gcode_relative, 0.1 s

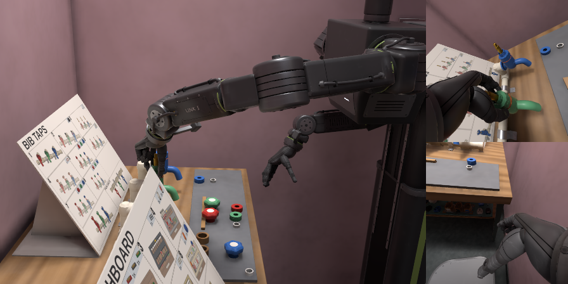R 207 -197 -24, -3 54 -84, 84 -44 -31, 81, tips 13 -10 103, 18 89 104, 3 90 105, -11 90 102, -24 88 86. L 600 41 122, -1 2 -100, -45 89 2, 37, tips 13 -15 104, 21 -65 106, 5 -63 104, -8 -34 48, -18 -35 43. Camera 573 1100 570, -10 -94 -33, -99 10 3

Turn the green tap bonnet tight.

T1 G91 G1 X0.1 Y-0.4 Z-0.1
T2 G91 G1 X-0.5 Y0.2 Z-0.1 A0.3 B0.1 C7.5 S35.9
T2 M100 (ring) 0.0 0.5 2.5
T2 M100 (little) -0.2 0.5 2.0
